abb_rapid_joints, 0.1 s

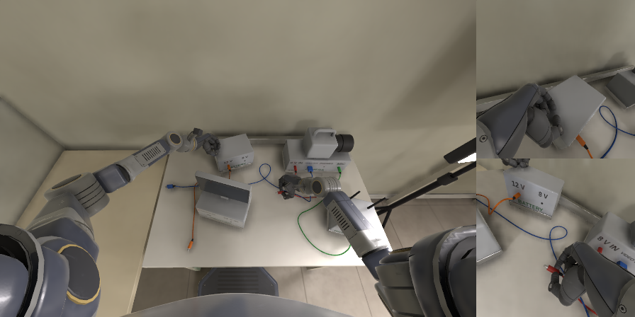R joints 87 28 -105 85 44 -49 2, 420 -186 35, -19 25 -95, 97 20 -14, 0, tips 18 36 106, 18 57 108, 7 45 63, -10 43 56, -22 42 51. L joints 36 54 -93 51 109 -30 -1, 594 85 107, -15 -66 -74, -99 11 11, 4, tips 17 -33 106, 18 -60 107, 6 -43 75, -10 -40 66, -22 -39 60. Torso joints 778. Base. Head 0 56. Camera 98 1 778, 56 0 -83, 0 -100 0
T_ROB_R: MoveAbsJ [86.7,28.4,-105.3,84.6,44.0,-48.8,2.0], vmax, fine, tool0;
T_ROB_R: g_MoveTo 0.0;
T_ROB_R: Set_thumb [17.5,36.0,105.7];
T_ROB_R: Set_index [18.5,56.6,107.7];
T_ROB_R: Set_middle [6.5,44.7,62.5];
T_ROB_R: Set_ring [-10.0,43.2,55.7];
T_ROB_R: Set_little [-22.0,42.1,51.1];
T_ROB_L: MoveAbsJ [35.6,53.9,-92.9,51.3,108.8,-29.7,-1.0], vmax, fine, tool0;
T_ROB_L: g_MoveTo 3.5;
T_ROB_L: Set_thumb [17.4,-33.1,106.2];
T_ROB_L: Set_index [18.1,-60.2,107.3];
T_ROB_L: Set_middle [6.3,-43.0,74.9];
T_ROB_L: Set_ring [-9.8,-40.2,66.1];
T_ROB_L: Set_little [-21.5,-39.3,59.6];
Set_torso [778.2];
Set_base [0.0,0.0,0.0];
Set_head [0.1,56.0];

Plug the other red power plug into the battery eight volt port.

T_ROB_R: MoveAbsJ [83.2,23.6,-100.4,84.6,35.2,-51.9,13.5], vmax, fine, tool0;
T_ROB_R: g_MoveTo 0.6;
T_ROB_R: Set_thumb [18.8,44.4,101.4];
T_ROB_R: Set_index [20.4,47.9,102.6];
T_ROB_R: Set_middle [6.6,44.8,62.5];
T_ROB_R: Set_ring [-10.1,43.5,55.4];
T_ROB_R: Set_little [-21.6,42.1,51.3];
T_ROB_L: MoveAbsJ [33.5,53.1,-91.8,48.2,109.9,-31.3,-2.8], vmax, fine, tool0;
T_ROB_L: g_MoveTo 12.4;
T_ROB_L: Set_thumb [17.4,-33.0,106.2];
T_ROB_L: Set_index [13.1,-78.2,114.3];
T_ROB_L: Set_middle [6.6,-43.3,74.4];
T_ROB_L: Set_ring [-10.7,-40.3,66.7];
T_ROB_L: Set_little [-21.4,-39.3,59.6];
Set_torso [777.2];
Set_base [-0.1,0.0,0.0];
